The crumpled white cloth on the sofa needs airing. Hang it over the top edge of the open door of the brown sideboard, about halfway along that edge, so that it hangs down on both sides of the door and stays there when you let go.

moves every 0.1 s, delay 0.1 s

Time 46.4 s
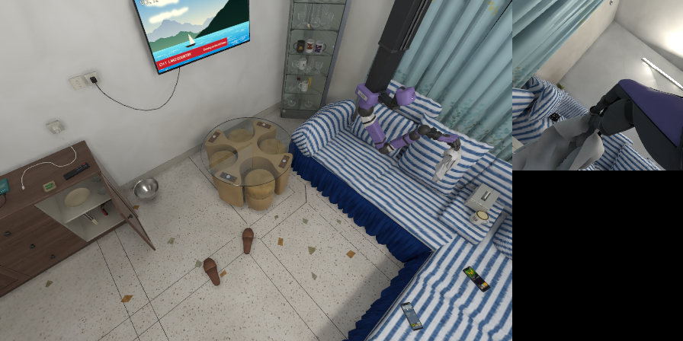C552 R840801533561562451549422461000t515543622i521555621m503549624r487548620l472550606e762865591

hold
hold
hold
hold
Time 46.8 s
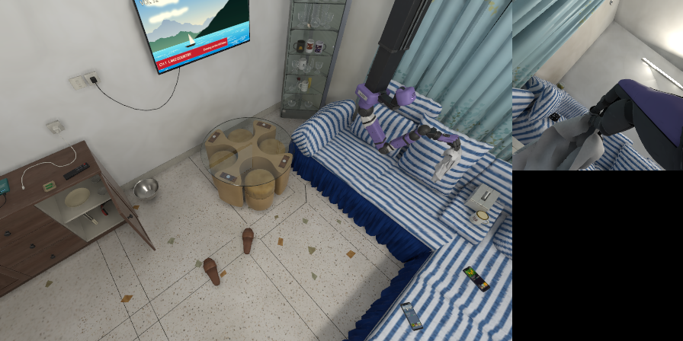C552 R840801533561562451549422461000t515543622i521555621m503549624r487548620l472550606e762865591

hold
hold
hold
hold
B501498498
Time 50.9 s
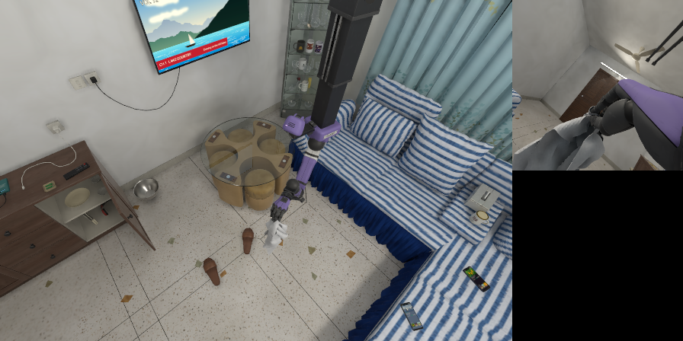C552 R527801399462562432470422445000t515543622i521555621m503549624r487548620l472550606e571864485

B515503478
B521504469
B526505461
B532507454
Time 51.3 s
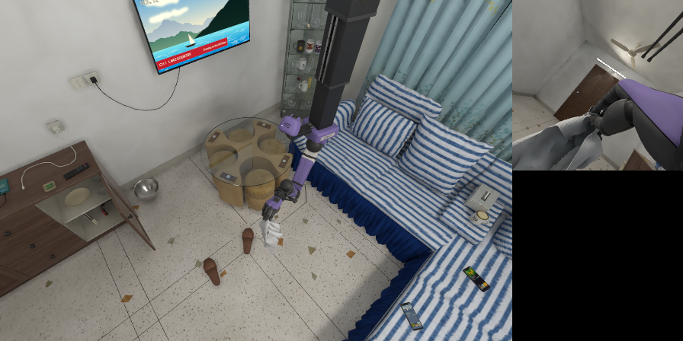C552 R506801401456562436465422449000t515543622i521555621m503549624r487548620l472550606e560864483

B537510447
B542513440
B546516434
B549519429
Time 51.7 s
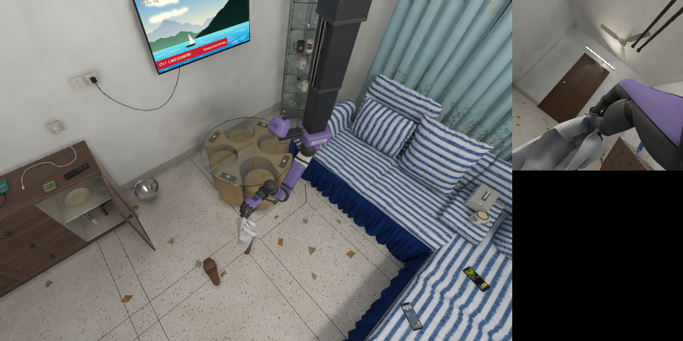C552 R474801406446562443457422455000t515543622i521555621m503549624r487548620l472550606e538865479

B552524425
B555529421
B557533418
B557537416
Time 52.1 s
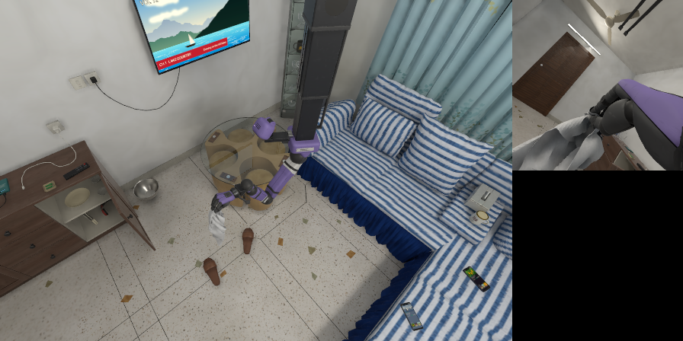C552 R424801419434562459447422467000t515543623i521555621m503549624r487548620l472550606e509865474

B555542414
B553547413
B550550413
B547552414
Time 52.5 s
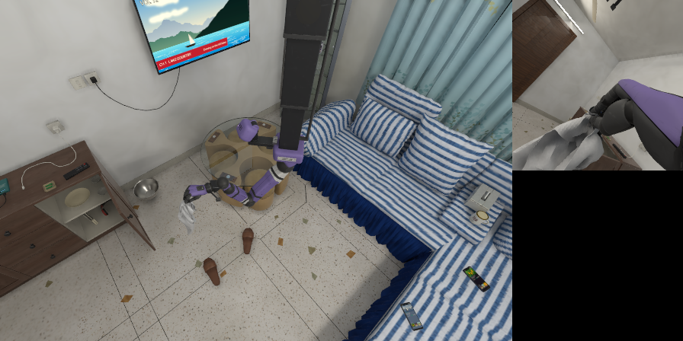C552 R388801434426562474441422479000t515543623i521555621m503549624r487548620l472550606e479865470

B542552415
B537553418
B531552421
B526551425
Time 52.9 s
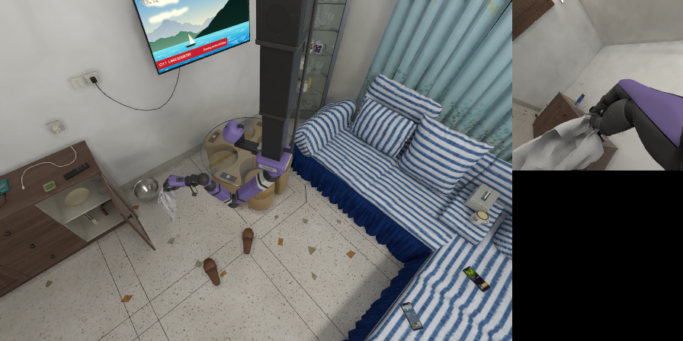C552 R358801455422562492438422494000t515543623i521555621m503549624r487548620l472550606e454864468

B522548429
B518544435
B513540441
B510535447
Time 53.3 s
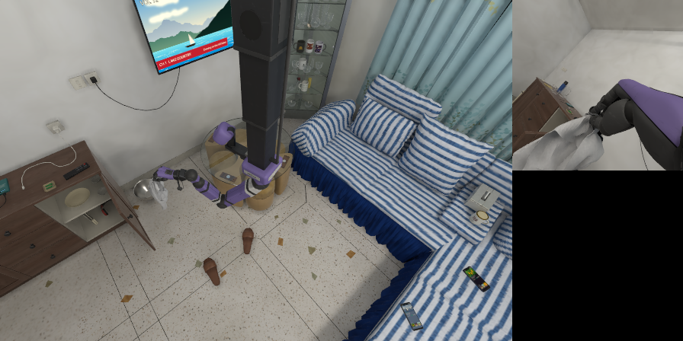C552 R340801475422562509438422507000t515543623i521555621m503549624r487548620l472550606e438864468

B507531453
B505526461
B503520469
B502514477
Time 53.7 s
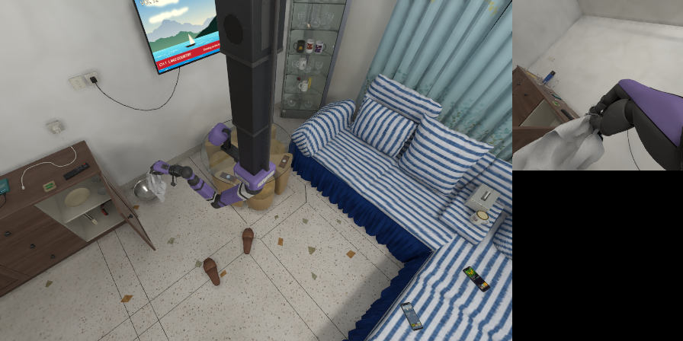C552 R335801485424562517439422513000t515543623i521555621m503549624r487548620l472550606e431864468

B501509485
hold
B500503497
B501506495
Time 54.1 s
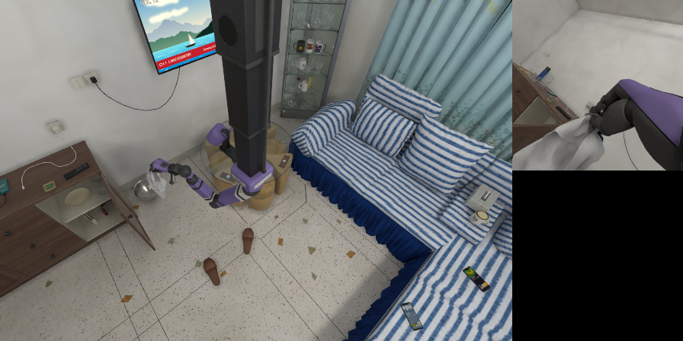C552 R334801488424562519439422515000t515543623i521555621m503549624r487548620l472550606e429864468

B501512489
B501518484
B502524479
B502529474
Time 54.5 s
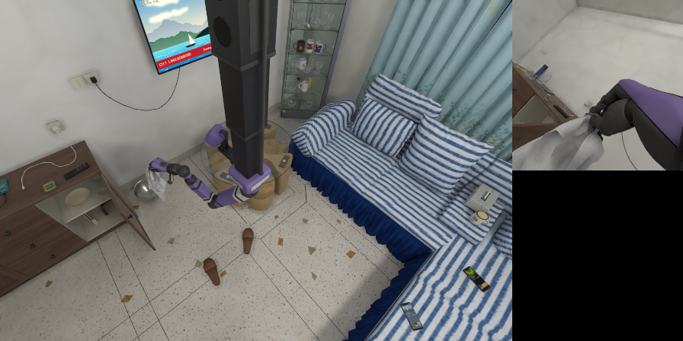C552 R331801490425562522440422517000t515543623i521555621m503549624r487548620l472550606e424864467

B502534470
B501539466
B500545462
B499550458
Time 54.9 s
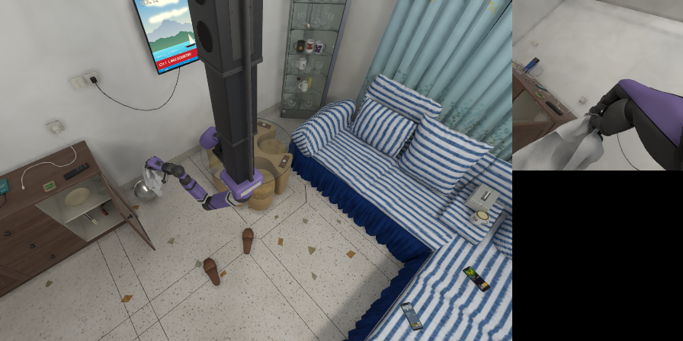C552 R323801495428562529442422523000t515543623i521555621m503549624r487548620l472550606e414864463

B497554455
B495558452
B493562449
B490565446
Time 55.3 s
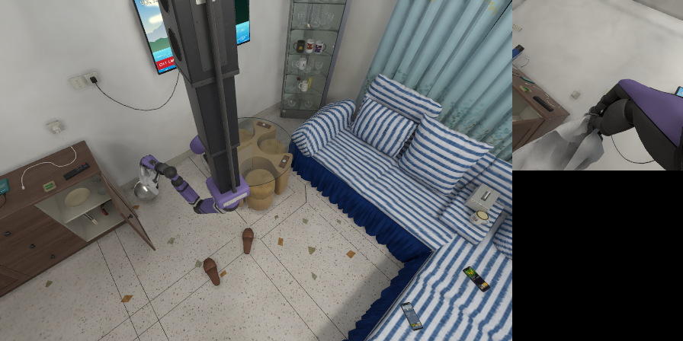C552 R314801501432562539446422531000t515543623i521555621m503549624r487548620l472550606e399864456

B487568444
B484570442
B480572441
B476572440
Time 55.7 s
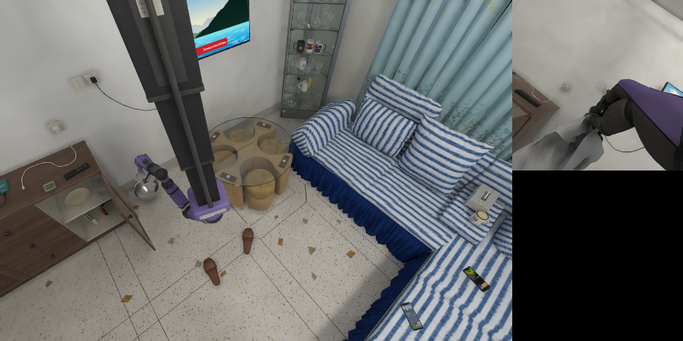C552 R305801504440562550452422539000t515543623i521555621m503549624r487548620l472550606e383864446

B473572440
B470571439
B467570440
B465567440
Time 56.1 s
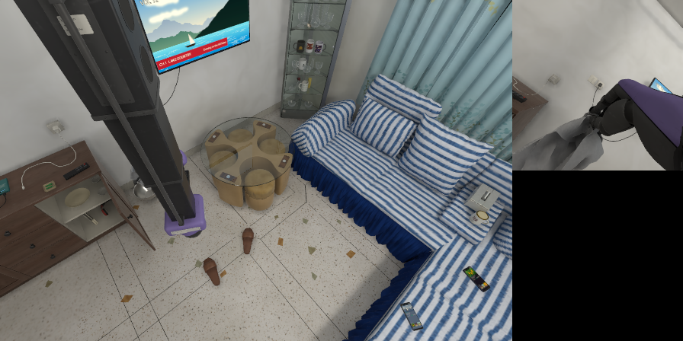C552 R300801505449562559459422547000t515543623i521555621m503549624r487548620l472550606e366864434

B463564442
B461560443
B460556445
B460551447
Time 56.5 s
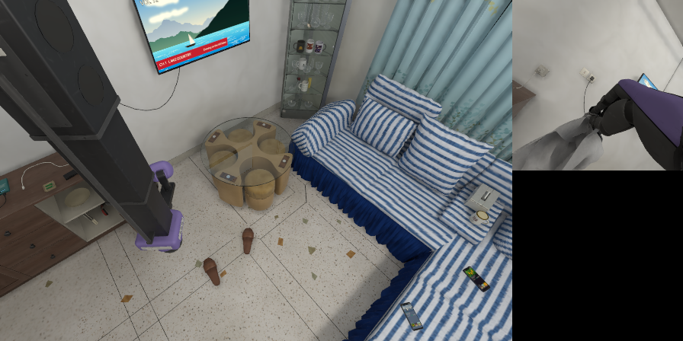C552 R298801502460562567468422553000t515543623i521555621m503549624r487548620l472550606e351864421

B460547449
B461543452
B463538456
B466533460
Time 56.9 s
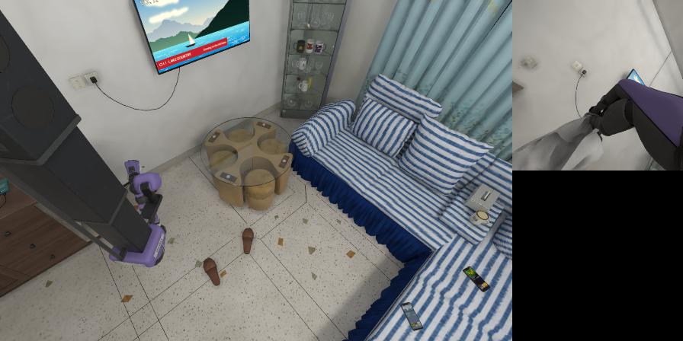C552 R299801497470562572476422557000t515543623i521555621m503549624r487548620l472550606e340864410

B468528463
B471524467
B475521471
B479517476
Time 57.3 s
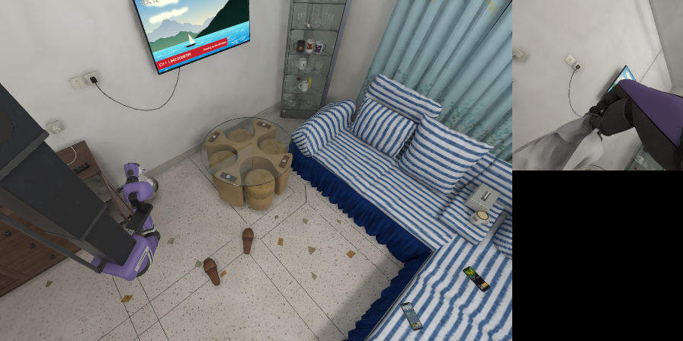C552 R301801493478562575482422560000t515543623i521555621m503549624r487548620l472550606e333864402

B482512481
B486509486
B491506490
B496503495
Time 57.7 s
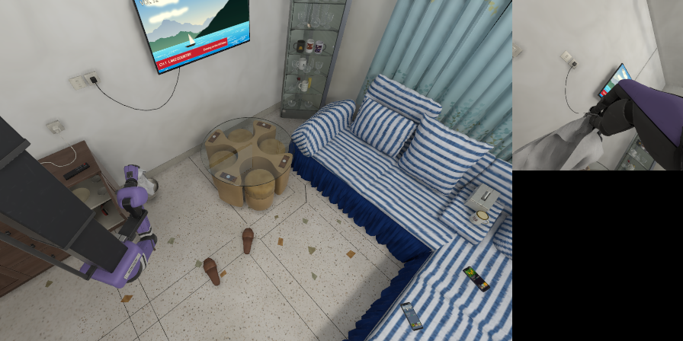C552 R302801490480562576484422560000t515543623i521555621m503549624r487548620l472550606e331864398

hold
hold
hold
hold
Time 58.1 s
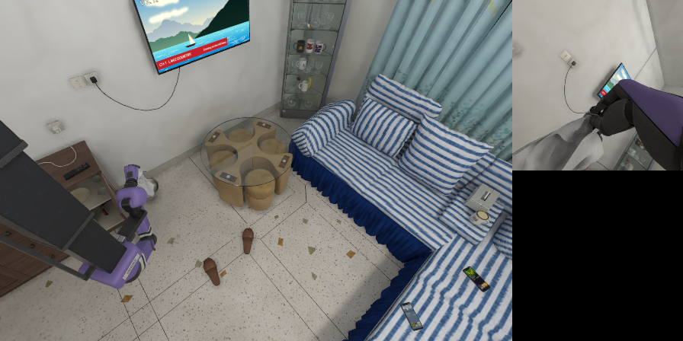C552 R303801491481562576484422560000t515543623i521555621m503549624r487548620l472550606e331864398

hold
hold
hold
hold
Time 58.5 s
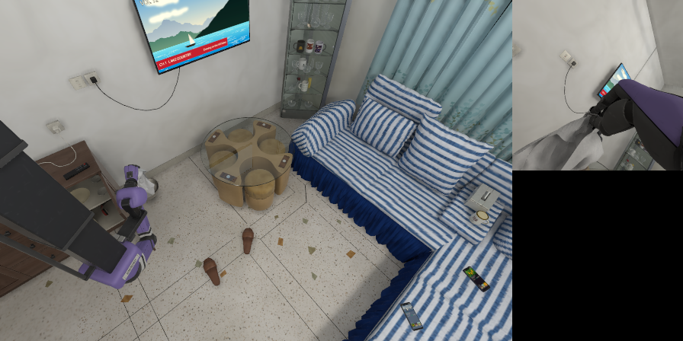C552 R303801491481562576484422560000t515543623i521555621m503549624r487548620l472550606e331864398

hold
hold
hold
hold
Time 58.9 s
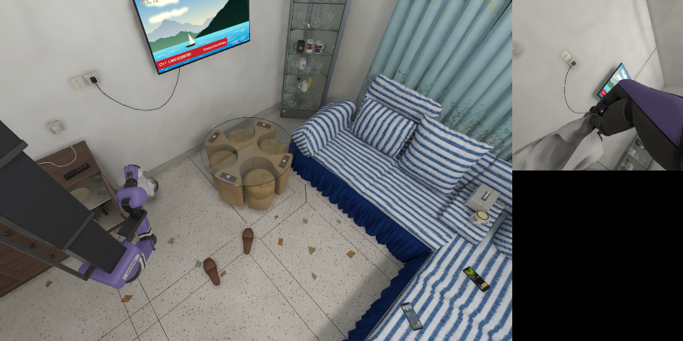C552 R303801491481562576484422560000t515543623i521555621m503549624r487548620l472550606e331864398

R494503502498499499500
R487508505496498499500
R474514510494497498500
R465519514491496497500
R458523517489495496500
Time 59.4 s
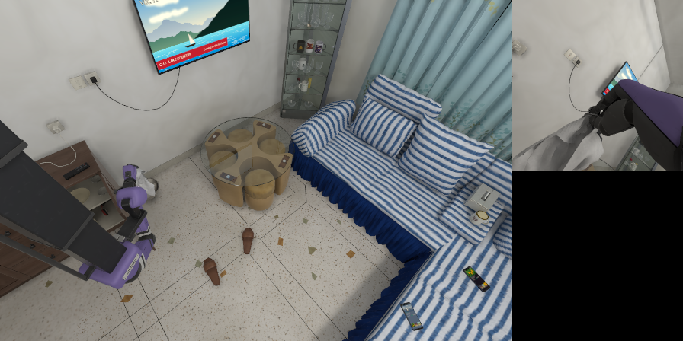C552 R295806493480568571480426565000t515543623i521555621m503549624r487548620l472550606e325862399

R457524518489494496500
R456526518489494495500
R456525517489494495500
R455525517489494496500
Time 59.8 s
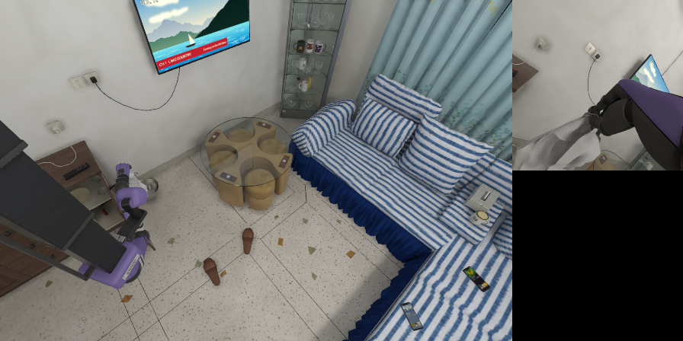C552 R275818501479581555469441575000t515543623i521555621m503549624r487548620l472550606e318855402

R456524517489495496500
R455523511490494497500
R453520504492493497500
R456516493494493498500
